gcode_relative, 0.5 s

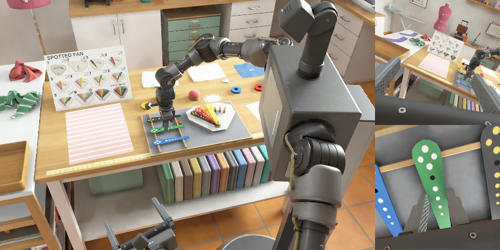R 517 -445 30, 4 1 -100, 28 -96 0, 28. L 509 377 474, 52 -85 -9, -85 -52 9, 110. Camera 372 832 1152, 2 -76 -65, -100 -3 1

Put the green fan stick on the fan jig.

T1 G91 G1 X-33.1 Y-16.2 Z50.2 A0.1 B0.0 C-26.1 S0.3
